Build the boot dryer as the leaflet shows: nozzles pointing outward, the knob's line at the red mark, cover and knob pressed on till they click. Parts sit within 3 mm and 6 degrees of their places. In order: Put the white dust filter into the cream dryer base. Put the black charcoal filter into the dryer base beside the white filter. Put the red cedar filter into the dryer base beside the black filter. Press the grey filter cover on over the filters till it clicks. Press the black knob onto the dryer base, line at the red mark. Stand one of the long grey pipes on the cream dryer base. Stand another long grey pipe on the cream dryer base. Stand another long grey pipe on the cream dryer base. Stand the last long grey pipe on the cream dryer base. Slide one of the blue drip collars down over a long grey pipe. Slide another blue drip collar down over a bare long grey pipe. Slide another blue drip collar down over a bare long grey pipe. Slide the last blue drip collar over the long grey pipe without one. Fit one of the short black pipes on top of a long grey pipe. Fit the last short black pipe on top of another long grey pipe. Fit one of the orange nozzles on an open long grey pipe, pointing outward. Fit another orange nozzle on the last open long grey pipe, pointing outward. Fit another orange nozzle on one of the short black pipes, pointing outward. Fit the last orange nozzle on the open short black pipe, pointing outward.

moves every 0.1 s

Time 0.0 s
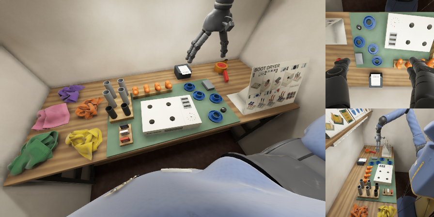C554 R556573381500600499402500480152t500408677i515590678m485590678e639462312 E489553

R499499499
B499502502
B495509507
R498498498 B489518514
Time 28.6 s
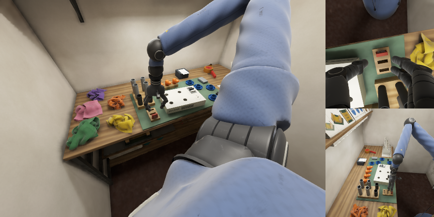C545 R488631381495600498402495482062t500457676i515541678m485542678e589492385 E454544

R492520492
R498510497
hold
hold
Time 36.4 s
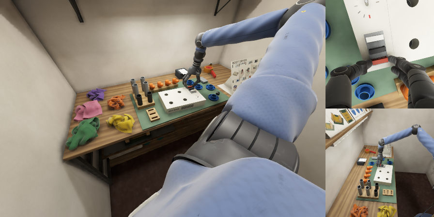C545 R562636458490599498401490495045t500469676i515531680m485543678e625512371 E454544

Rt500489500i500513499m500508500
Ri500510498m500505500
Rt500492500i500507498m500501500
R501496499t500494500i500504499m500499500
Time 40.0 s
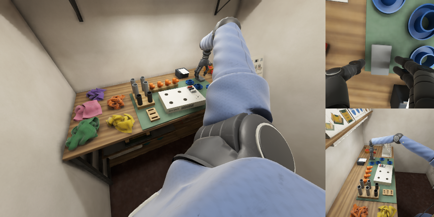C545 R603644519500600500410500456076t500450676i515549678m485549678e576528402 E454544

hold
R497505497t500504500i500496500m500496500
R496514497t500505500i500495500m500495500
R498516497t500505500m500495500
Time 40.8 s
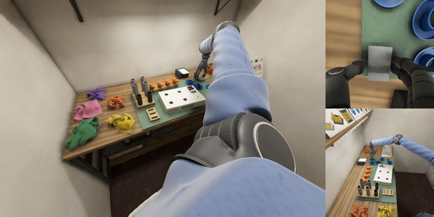C545 R602650519499600500410499456060t500458676i515541678m485541678e576531403 E454544

Rt500505500i500494500m500495500
Rt500505500i500494500m500495500
Rt500501500i500499500m500499500
Rt500510498i500492498m500492498
Rt500520494i500484496m500485496
Rt500528491i500479494m500479494
Rm500480495
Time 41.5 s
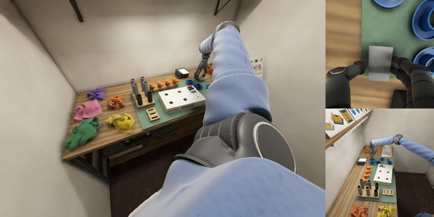C545 R602650519499600500410499456052t500462676i515537678m485537678e576531403 E454544

R499496497t500527492i500478494m500479495
hold
hold
R499497497
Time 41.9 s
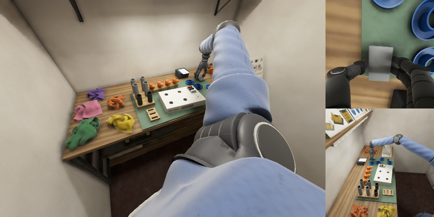C545 R602650519499600500410500456052t500463676i515537678m485537678e576531403 E454544

hold
hold
R498484495
R496473491
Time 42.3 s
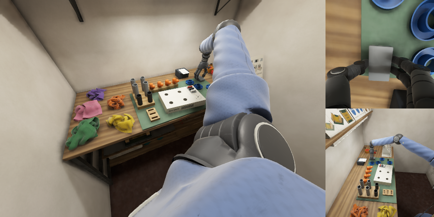C545 R602649518500600500410500456052t500463676i515537678m485537678e577529402 E454544

R491471485501501500500
R489477479
R488481477e508483493
R487483475499501500500e510485492
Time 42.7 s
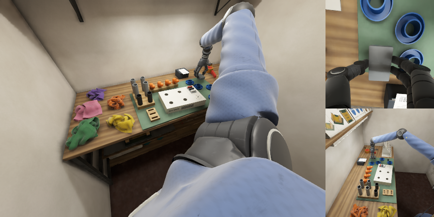C545 R598639512500600501410500457052t500463676i515537678m485537678e582515397 E454544

R486486473499502500500
R485486471499502500500
R484486469
R482486467499502500500e505476487
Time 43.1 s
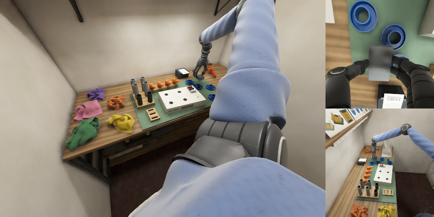C545 R593635502500600501409500459052t500463676i515537678m485537678e591504389 E454544

R481487465499502500500e498471487
R478486460499502500500e500470485
R476486456499502500500e509475481
R475486453499503500500e514479480
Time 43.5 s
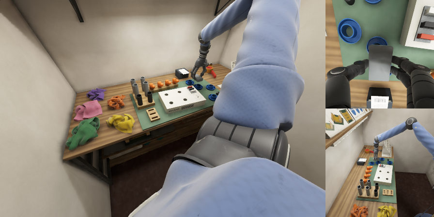C545 R583629484500600501407501462052t500463676i515537678m485537678e594489380 E454544

R475486453499503501500e514482480
R475486453499502501500
R474488453499502500500
R473493452499502500500
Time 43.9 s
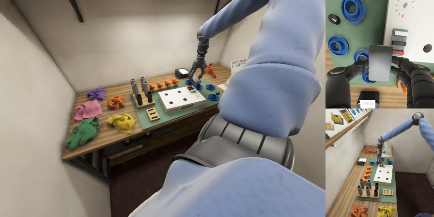C545 R572625465500600502406501466052t500463676i515537678m485537678e601479369 E454544

R473498453499502500500
R479506462499502501500
R487515475e505509504
R494516488
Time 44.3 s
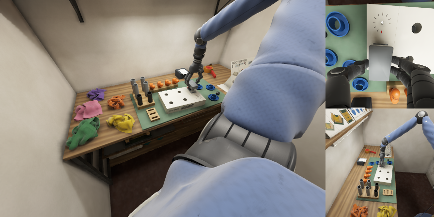C545 R564627450500600501405500468052t500463676i515537678m485537678e606478365 E454544

R498508496
R499500498
hold
hold
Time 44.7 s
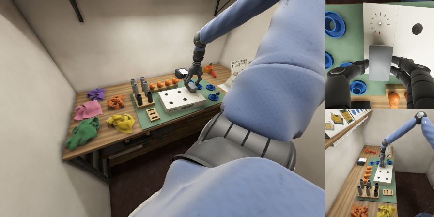C545 R563630448500600501405500468052t500463676i515537678m485537678e606478365 E454544

R501500500499500500500
R504504502497500500500
R504507502
R502509500
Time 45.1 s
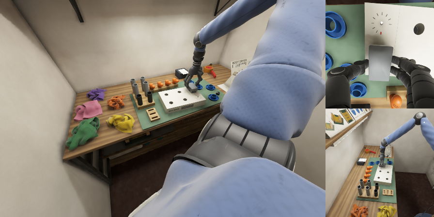C545 R564632449500600498405499468052t500463676i515537678m485537678e605480368 E454544

R500509498
R499507498
R499503499
hold
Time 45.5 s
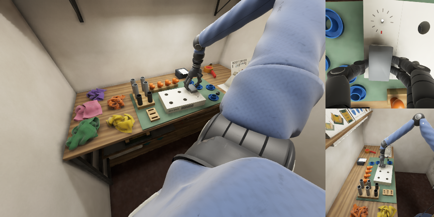C545 R564636449500600498405499468052t500463676i515537678m485537678e605483369 E454544

hold
R500502498
R500505498
R500507498
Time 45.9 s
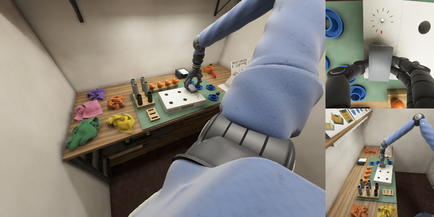C545 R564636450500600498405499468051t500463676i515537678m485537678e606483370 E454544

R500510499
R500510498
hold
hold
R500501498
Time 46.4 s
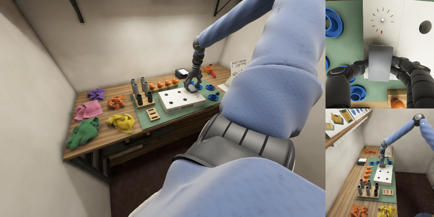C545 R564636450500600499405499468051t500463676i515537678m485536677e606484371 E454544

R500494498
R500493498
hold
hold
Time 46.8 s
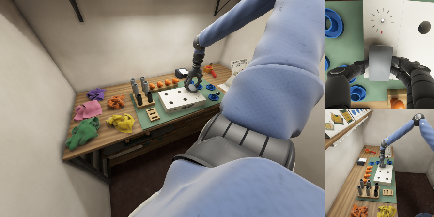C545 R564636449500600498405499468052t500463676i515537678m485537678e606483368 E454544

R499493498t500514497i500489498m500489498
R499492499t500501500i500499500m500499500
R499491499t500499500i500502500m500502500
R500490498t500498500i500503500m500503500
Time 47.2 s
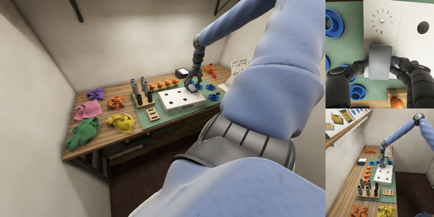C545 R564634449500600498405499468056t500460677i515538678m485538678e606482368 E454544

R500490498t500497500i500504500m500504500
R500490498t500495500i500505500m500505500e495498502
R500489499
R500489499
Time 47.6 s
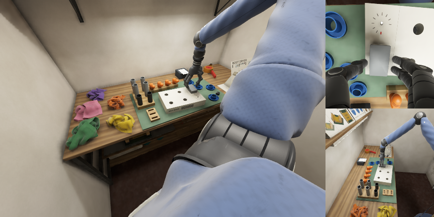C545 R564630449500600498405499468065t500455677i515543678m485543678e605479367 E454544

R501492498
R501496498m500501500
hold
hold
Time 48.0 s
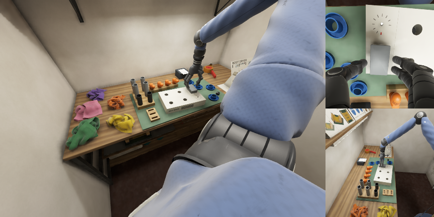C545 R564629449500600498405499468066t500455677i515543678m485543678e605479366 E454544

hold
hold
R500499499
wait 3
R512493500500493500500t500505500i500495500m500495500
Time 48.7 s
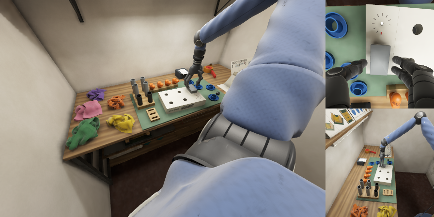C545 R564629449500600498405499468066t500455677i515543678m485544678e605479366 E454544

R526488501500486500500
R542488502500476500500t500505500i500495500
R553494502501468500500t500505500i500495500m500495500
R557499503501464500500t500505500i500495500m500495500e494492496
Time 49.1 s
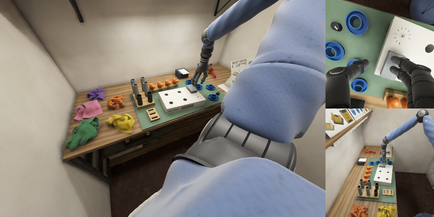C545 R580626451500600498421499439056t500460677i515538678m485539678e605474362 E454544

R556502503501462500500t500506499i500495499m500495499e491494500
R554503503501461500500t500502500i500498500m500497500
R553503502501461500500m500499500
R553506502502461500500
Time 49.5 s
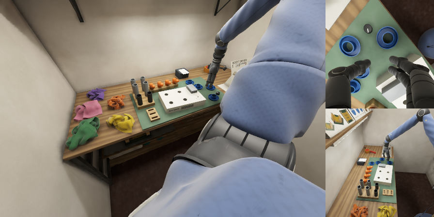C545 R603628453500600498466498406048t500464677i515535678m485534678e602470361 E454544

R553510502502462500500
R552519502501463499500
R548527503501466499500
R532532501501476500500
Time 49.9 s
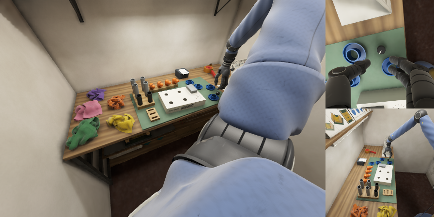C545 R625636455500600499519499402048t500464677i515535678m485535678e600475367 E454544

R515529500501486500500
R503516498501494500500
R499503498
hold
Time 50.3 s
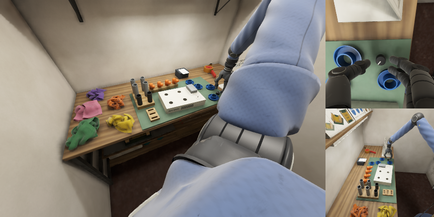C545 R629644454500600499532500405048t500464677i515535678m485535678e602480370 E454544

R500498499
R500501499t500504500i500495500m500496500
R500507498t500505500i500494500
R500513498t500505500m500495500e501514510
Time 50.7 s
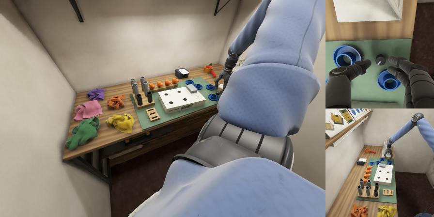C545 R629645455500600500532500405043t500467677i515532678m485532678e602481370 E454544

R500514498t500505500i500494500m500496500e501516511
R500511498t500505500i500494500m500496500e503515509
R500506498t500505500i500494500m500496500e504512506
Rt500505500i500494500m500496500e503509505
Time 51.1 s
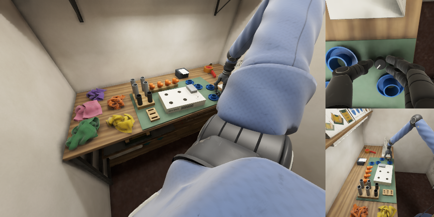C545 R629651454500600499531500405033t500472677i515526678m485528678e602485372 E454544

Rt500505500i500494500m500496500
Rt500505500i500494500m500496500
Rt500500499i500499500m500496501
Rt500500499i500500499m500496500
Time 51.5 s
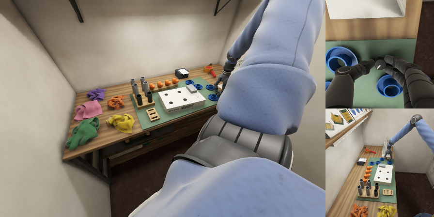C545 R629651454500600500532500405025t500475677i515522679m485524678e602485373 E454544

Rt500507498i500494498m500497499
Rt500517494i500487495m500491496
R499497499t500521492i500483494m500488495
R497486497501502499500t500519493
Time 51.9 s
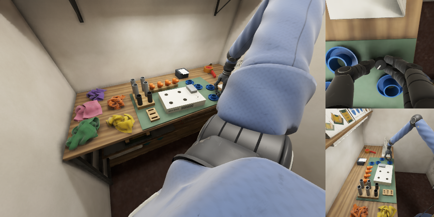C545 R629651454500600500532500405022t500477676i515521678m485523678e602485373 E454544

R493475495501505499500m500487496
R482468489500509500500
R472469483499514501500
R466474480499516500500t500518493i500483494m500486495
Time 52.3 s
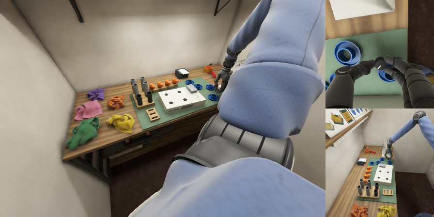C545 R622640450500600500519500402021t500478676i515521678m485523678e601475366 E454544

R465480480500517500500t500521492i500481493m500484494
R465483481500518500500t500523490i500479492m500482493
R467486481499518501500t500524490i500478492m500481493
R468487481499518501500
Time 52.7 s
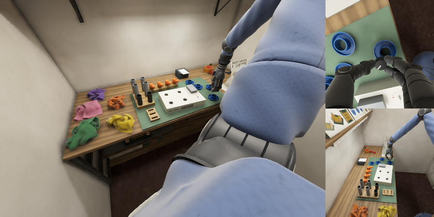C545 R607633443501600501493501400021t500478676i515520678m485523678e601467358 E454544

R468488481499517500500
R467488481499517500500e500494493
R466488481500518500500e501495493
R465489480500518501500e503497493
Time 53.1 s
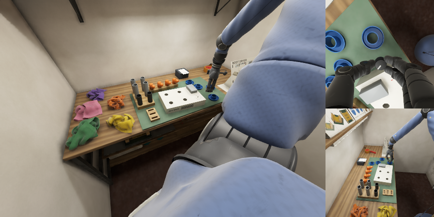C545 R595629436501600500471501404021t500478676i515520678m485523678e602462353 E454544

R464491479499517501500
R462495477499517501500
R461500477499516500500
R471509483500512500500
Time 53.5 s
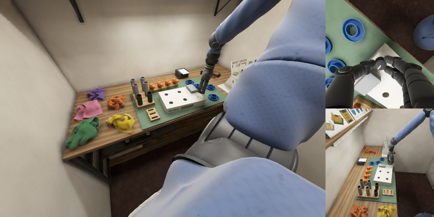C545 R580627427500600500447500415021t500478676i515520678m485523678e603461350 E454544

R483516490500507500500
R493513495499503501500
Rt500519492i500482493m500485494
Rt500516494i500484494m500487495
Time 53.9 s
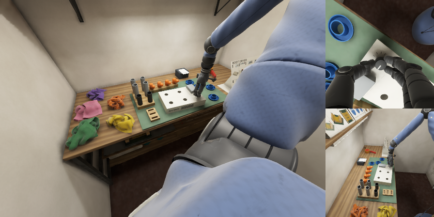C545 R573632424500600499439500421021t500478676i515520678m485523678e604464353 E454544

hold
hold
hold
R500499500
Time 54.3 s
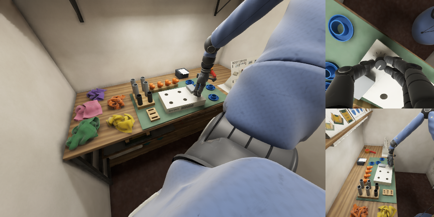C545 R573632424500600499439500420021t500478676i515520678m485523678e604464353 E454544

R500499500
hold
hold
R502499499499502503500
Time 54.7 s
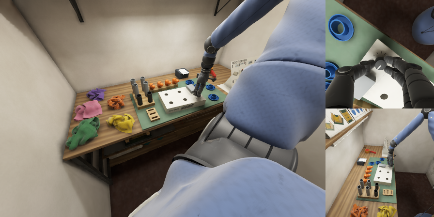C545 R573632424500600499439500420021t500478676i515520678m485523678e604464353 E454544

R502500499498503505500
R502502499499502504500
R501503499e502506505
R500503498
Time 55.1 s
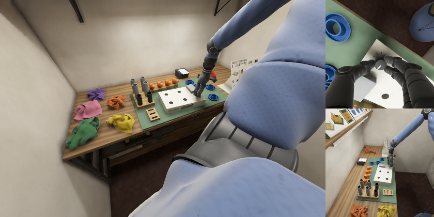C545 R574634424495600498437495422021t500478676i515520678m485523678e607466352 E454544

R500504498
hold
hold
R500498499
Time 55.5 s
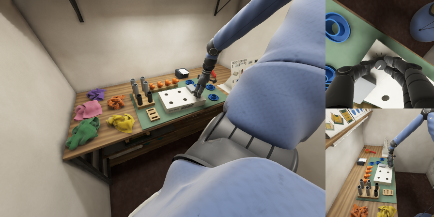C545 R574635424495600498437495422021t500478676i515520678m485523678e608467353 E454544

hold
hold
hold
R500504499
R500510498
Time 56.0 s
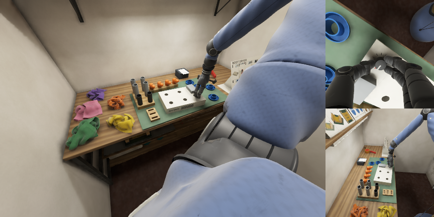C545 R574636424495600498437495422021t500478676i515520678m485523677e608467354 E454544

R500511498
R500511498t500519493i500483494m500484494
R500511498t500522491i500481493
Rt500525490i500479492m500481494
hold
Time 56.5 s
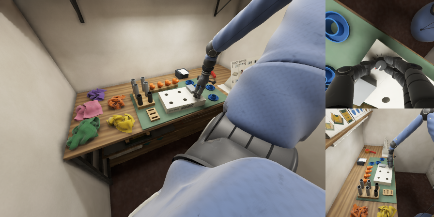C545 R574637425496600498437496422020t500479675i515521678m485523677e608469356 E454544

Rt500524490
R500509497
R500502497
R500496498
R500495498
